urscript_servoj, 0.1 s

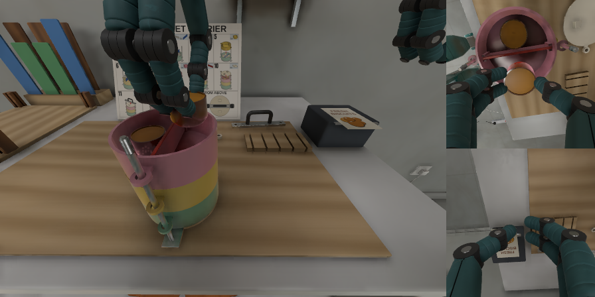R joints 97 78 -77 115 105 -88 -31, 403 -248 224, 1 0 -100, 3 100 0, 10, tips 0 -14 145, 12 13 146, -12 14 147. L joints 93 42 -66 115 -85 95 77, 354 38 188, 0 0 -100, 97 -25 0, 34, tips 0 26 145, 12 -25 147, -12 -24 147. Torso joints 484. Base. Head 0 37. Camera 195 0 234, 80 0 -60, 0 -100 0
servoj([1.6994, 1.3696, -1.3369, 2.0081, 1.8285, -1.5288, -0.5399]) # right
rq_move(234) # right
set_thumb([0.000, -0.014, 0.145]) # right
set_index([0.012, 0.013, 0.146]) # right
set_middle([-0.012, 0.014, 0.147]) # right
servoj([1.6174, 0.7341, -1.1478, 2.0000, -1.4840, 1.6575, 1.3487]) # left
rq_move(187) # left
set_thumb([0.000, 0.026, 0.145]) # left
set_index([0.012, -0.025, 0.147]) # left
set_middle([-0.012, -0.024, 0.147]) # left
set_torso([0.484])
set_base([0.000, 0.000, 0.0000])
set_head([-0.0009, 0.6492])

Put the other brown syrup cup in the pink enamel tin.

set_index([0.012, 0.013, 0.147]) # right
set_middle([-0.012, 0.013, 0.147]) # right
servoj([1.6132, 0.7335, -1.1499, 2.0015, -1.4892, 1.6540, 1.3486]) # left
rq_move(217) # left
set_thumb([0.000, 0.011, 0.140]) # left
set_index([0.012, -0.013, 0.143]) # left
set_middle([-0.012, -0.012, 0.143]) # left
set_base([0.000, 0.000, 0.0001])
